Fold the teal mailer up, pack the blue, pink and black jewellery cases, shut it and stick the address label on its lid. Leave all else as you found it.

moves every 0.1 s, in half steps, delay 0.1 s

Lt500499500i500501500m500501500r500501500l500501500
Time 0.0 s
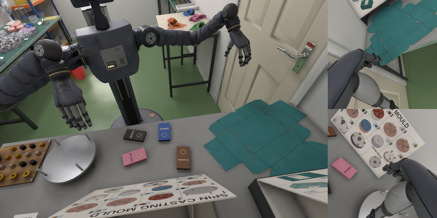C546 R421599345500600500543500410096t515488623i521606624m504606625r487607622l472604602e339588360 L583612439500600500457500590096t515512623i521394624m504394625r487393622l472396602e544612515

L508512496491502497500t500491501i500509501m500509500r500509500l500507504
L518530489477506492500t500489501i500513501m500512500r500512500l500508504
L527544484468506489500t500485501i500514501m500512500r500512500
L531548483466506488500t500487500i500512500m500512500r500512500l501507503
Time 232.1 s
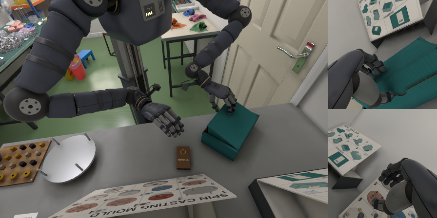C546 R501612330553564445545423454039t515520625i521574625m504574626r487574622l472576609e407565323 L554633369529593476430538561046t514484625i521423626m504422626r488427621l473428609e579564442

L497504503520500525500t501504500i500493500m500495500l500488500
L499512501522500524500i499494499m500496500
L501516499517500520500i499498499
L503516497510500513500i500501500r500499500
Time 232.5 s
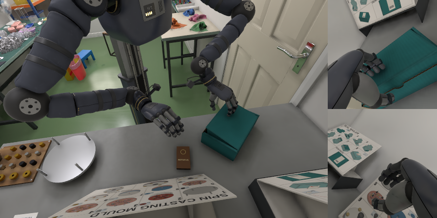C546 R501612330553564445545423454039t515520625i521574625m504574626r487574622l472576609e407565323 L553635370512599490425515565057t515488625i521416625m504417625r488419621l472416609e582559443

L501514499506500508500i500502500e501494496
L503514500506500506500
L503514500506500506500
L500514500504500507500m499500500
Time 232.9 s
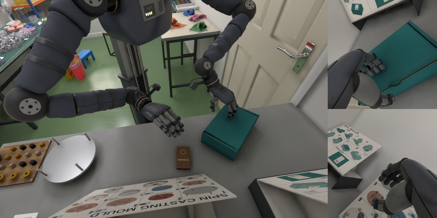C546 R501612330553564445545423454039t515520625i521574625m504574626r487574622l472576609e407565323 L553638370506600496425507565056t515489625i521418625m504417625r488418621l472416609e582558443

L501504499503500506500
L503484497
L504470496m500501500
L506466497
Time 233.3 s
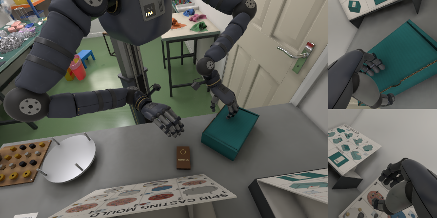C546 R501612330553564445545423454039t515520625i521574625m504574626r487574622l472576609e407565323 L554636370502600497424504565056t515489625i521418625m503417625r488418621l472416609e583558443

L504472499m501501500
L501486499
Lm500501500
hold
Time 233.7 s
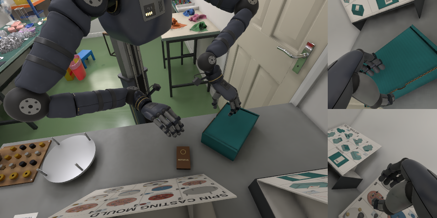C546 R501612330553564445545423454039t515520625i521574625m504574626r487574622l472576609e407565323 L554632369503600497424504565056t515489625i521418625m504418625r488418621l472416609e584555443

hold
hold
hold
L499500501
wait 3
B500500496
B500500484
B500500466
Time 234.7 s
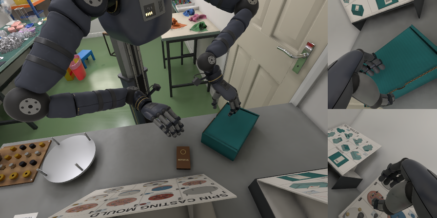C546 R501612330553564445545423454039t515520625i521574625m504574626r487574622l472576609e406565323 L554632369503600497425504566056t515489625i521418625m504418625r488418621l472416609e584555443

L497500497 B500500451
R496500499 B500500441
R496500499 B500500436
R497500500 B500500436
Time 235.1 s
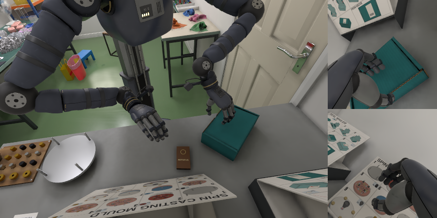C546 R485612326545564438538423448039t515520625i521574625m504574626r487574622l472576609e391565332 L543632357502600497434504575056t515489625i521418625m504418625r488418621l472416609e584555426

B500500442
B500500452
B500500466
B500500483
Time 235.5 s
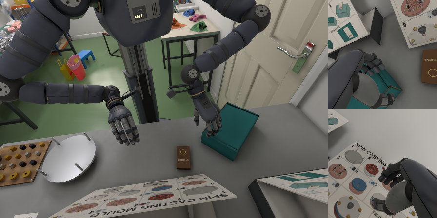C546 R464612324533564431528423442039t515520625i521574625m504574626r487574622l472576609e373565347 L527632344502600497449504586056t515489625i521418625m504418625r488418621l472416609e579555405

R504500500 L504500502
hold
hold
hold
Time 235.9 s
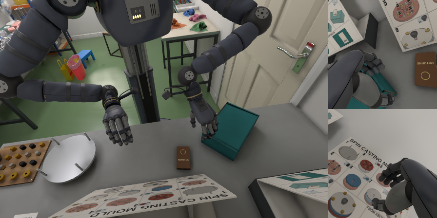C546 R461612324531564430526423441039t515520625i521574625m504574626r487574622l472576609e370565350 L525632343502600497451504587056t515489625i521418625m504418625r488418621l472416609e578555402

hold
R459502488502508501500 L512494508502514501500t500499500i500502500m500501500r500502500l500502500
R420504477504516500500 L527490519503528499500t500490500i500510500m500510500r500510500l500510500
R409502474504518500500 L533486524503534499500t500488500i500512500m500512500r500512500l500512500
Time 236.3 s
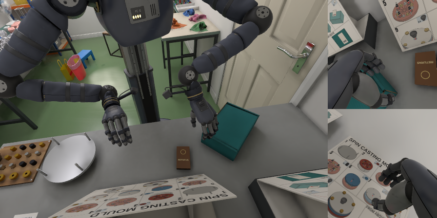C546 R458612323529565430525424440039t515520625i521574625m504574626r487574622l472576609e369563350 L526632343501600497455503589055t515489625i521418625m504418625r488418621l472416609e580554403

R409502474504518502500 L531486523502534501500t500489500i500512500m500512500r500512500l500512500
R407504473504518502500 L530486520502534501500t500489500i500512500m500512500r500512500l500512500e539456535
R408504472504518500500 L530486520504534500500t500490500i500511500m500512500r500512500l500512500
R408506472504518500500 L530486520504532500500t500489500i500505500m500505500r500505500l500505500
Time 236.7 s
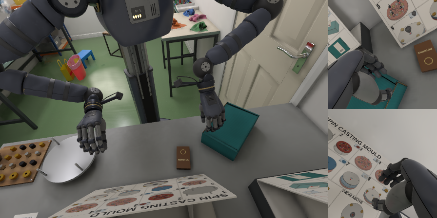C546 R437613317519567429517426435039t515520625i521574625m504574626r487574622l472576609e360551352 L533629348501600498480502598029t515476625i521432625m504432625r487432622l472431609e590546411

R409506472504518502500 L530486520502532501500t500495500i500505500m500505500r500505500l500504500
R410504475505518502500 L532488521502534501500t500495500r500502500
R409502474505518502500 L532488521504534500500t500497498i500503499
R408504472504518502500 L534488522504534500500t500499500i500501500
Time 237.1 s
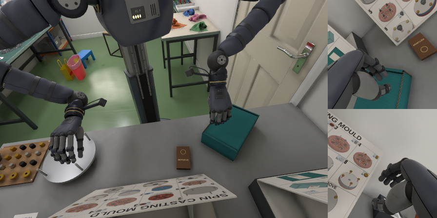C546 R416614310510570429508429430039t515520625i521574625m504574626r487574622l472576609e356540353 L540626353501600500506499600012t515467625i521440625m504440625r487440622l472438609e596537420

R408504472504518502500 L536486523504532500500t500499500e517458532
R409504472504518500500 L541486525504532500500e516464538
R409504472504518500500 L548488530504534502500e513458534
R415510470504518502500e497482501 L561488536502532501500e509442528
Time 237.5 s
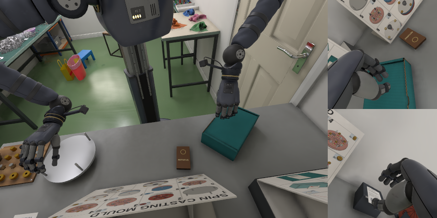C546 R395615304500572431498431428039t515520625i521574625m504574626r487574622l472576609e353530354 L548623358502600503531496595009t515465625i521441625m504441625r487441622l472439609e600527427

R425516466504516502500 L568488539503528499500e500426511
R451524467504510502500 L564492533503518499500e501440513
R476530470 L557496525501510498500e505476528
R488532473502504501500 L552500526e510506546
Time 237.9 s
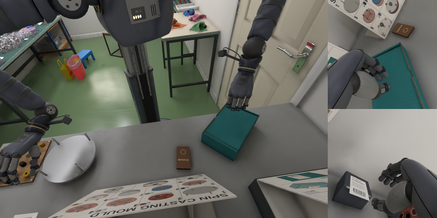C546 R379619297492574433491433426039t515520625i521574625m504574626r487574622l472576609e353528354 L561620366503600504549495587008t515464625i521441625m504441625r487441622l472439609e601514432

R493536471 L558502532502504501500e516538582
R500546465 L573500542e515558612
R505554460e508532497 L584500547e505558612
R504554458e524558486 L587500546e498540587
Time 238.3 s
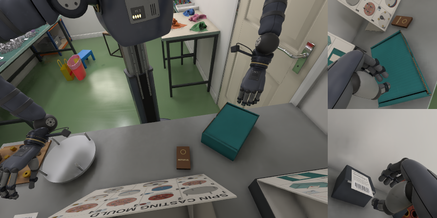C546 R377628290491575434490433426039t515520625i521574625m504574626r487574622l472576609e355536353 L575620373503600504551495586008t515464624i521441625m504441625r487441622l472439609e604521450

R503542469e520546489 L564500533
R502518486 L526500511
R499504497 L504500502
hold
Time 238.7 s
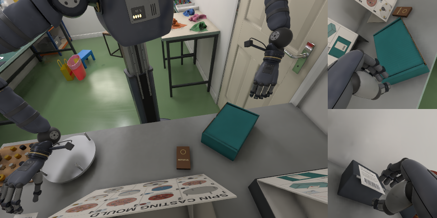C546 R378636283491574434490433426039t515520625i521574625m504574626r487574622l472576609e358545351 L588620380502600504552495586008t515464624i521441625m504441625r487441622l472439609e603526462

hold
hold
R500508485
R501518468
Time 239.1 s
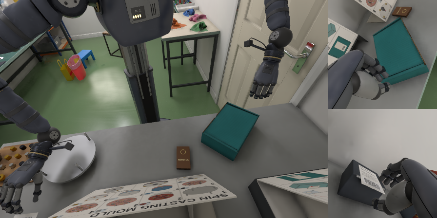C546 R378636283491575434490433426039t515520625i521574625m504574626r487574622l472576609e358545351 L588620380503600504552495585008t515464624i521441625m504441625r487441622l472439609e603526462

R503516464
R503508469
R502502470 L500500500
R503502473
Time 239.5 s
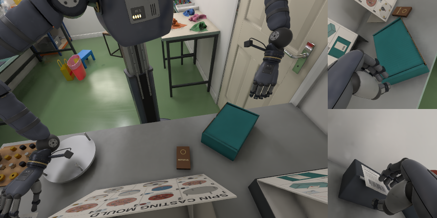C546 R378639276491575434490433426039t515520625i521574625m504574626r487574622l472576609e360549350 L588620380503600505552495585008t515464624i521441625m504441625r487441622l472439609e603526462

R501502483
hold
R500498500
hold
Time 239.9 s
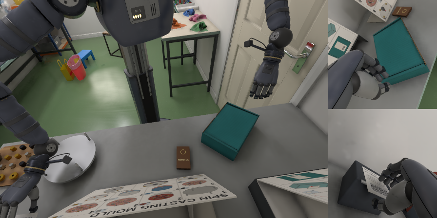C546 R378640272491575434490433426039t515520625i521574625m504574626r487574622l472576609e362550350 L588620380503600505552495585008t515464624i521441625m504441625r487441622l472439609e603526462

Rt500506500i500497501m500495500r500496500l500497500
R499500497i500496501m500494500r500495500l500496500
R500502496t500506499i500496500r500495500l500496500
R501502498t500505500i500493500m500494500r500495500l500495500
R501500503t500505500i500493500m500494500r500495500l500495500
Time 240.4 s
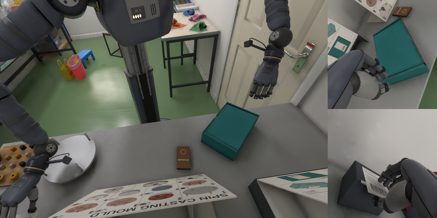C546 R378640272491575434490433426029t515526625i521570626m504568626r487570622l472573609e362550350 L588620380503600505552495585008t515464624i521441625m504441625r487441622l472439609e603526462

R500498504m500494500r500495500l500495500
R500498504t500504500i500493500m500494500r500495500l500495500
R500498504t500504500i500493500m500494500r500495500l500494500
R498496505t500505500i500493500m500494500r500495500l500494500
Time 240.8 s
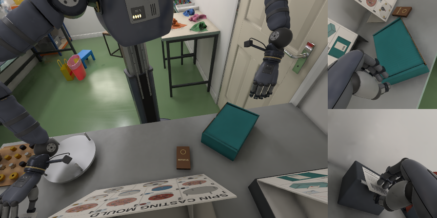C546 R378640273491575434490433426017t515530625i521563626m504561626r487564622l472567609e361550350 L588620380503600505552495585008t515464624i521441625m504441625r487441622l472439609e603526462

R498496504t500505500i500493500m500494500r500495500l500494500
R500498504t500505500i500493499m500499499r500495500l500494500
R500498504t500506500i500494499r500495500l500494500
Rt500506500i500498499r500495500l501494500
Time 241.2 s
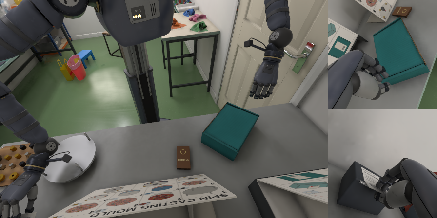C546 R378639273491574434490433426006t515535625i521555626m504557627r487558622l472559610e361549350 L588620380503600504552495585008t515464624i521441625m504441625r487441622l472439609e603526462

R499500502t500507500r500495500
R499500502t500505498i500494498m500499499r500498499l500495500
Rt501510496i499491497m500497499r501496498
Rt501514493i499489496m500496498r501494497
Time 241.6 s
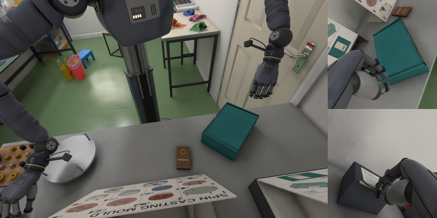C546 R378638274491574434490433426003t515538626i521555626m504557625r487556623l473553610e361549350 L588620380503600504552495585008t515464624i521441625m504441625r487441622l472439609e603526462

Rt501514495i499489496m500496499r501495498
Rt501512496
hold
hold
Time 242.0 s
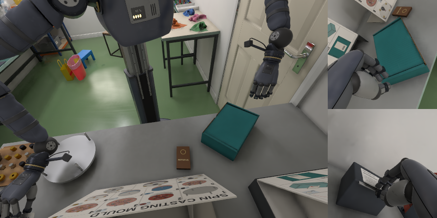C546 R378638274491574433490433427000t515541624i521553626m504556625r487555622l472551610e361549350 L588620380503600505552495585008t515464624i521441625m504441625r487441622l472439609e603526462

R500500504498500499500
R500494509494500499500
R500490511491500500500
R499484513491500500500
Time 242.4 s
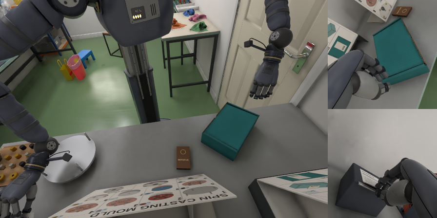C546 R378637274491572432491431428000t515541624i521553626m504555625r488554622l472551610e361549350 L588620380503600505552495585008t515464624i521441625m504441625r487441622l472439609e603526462

R500480511488500501500
R501478512488500501500
R500478515487502501500t501510496r500501500
R496474518486502502500
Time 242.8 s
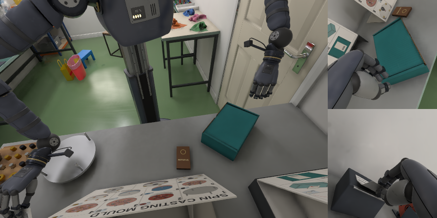C546 R378633277490567426491425434000t515542624i521552625m504555625r488551620l472551610e360549351 L588620380503600504552495585008t515464624i521441625m504441625r487441622l472439609e603526462

R499472522484500502500
R498468523483500503500
R497458525486500502500
R500446524488498501500
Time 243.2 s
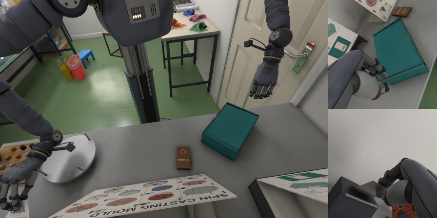C546 R378626281488557419492418443000t515542624i521552625m504555625r488552621l472551610e359548352 L588620380503600505552495585008t515464624i521441625m504441625r487441622l472439609e603526462

R509444533490496502500
R523448546493494501500
R544462559496490500500
R559476568497486501500
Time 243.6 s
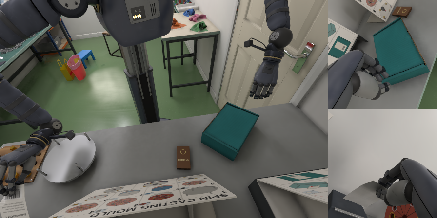C546 R380614289490551415495414449000t515542624i521552625m504555625r488552621l472551610e356540353 L588620380503600505552495585008t515464624i521441625m504441625r487441622l472439609e603526462

R566482573499484502500
R568482572499482502500t502510496m500497498
R571482571499482502500
R574486570499482502500
